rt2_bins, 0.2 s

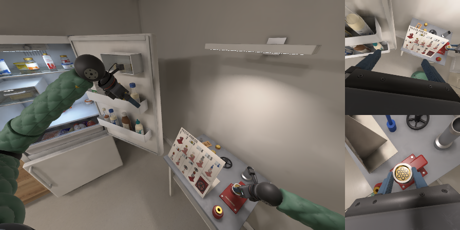R 559 -304 949, 47 20 -86, 38 -92 0, 49. L 618 321 1437, 52 -28 -81, -56 -82 -8, 110. Base. Camera 148 17 1684, 83 16 -54, 19 -98 0

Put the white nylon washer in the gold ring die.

0 128 128 124 128 128 128 146 128 128 128 128 128 128 0 128 128 128
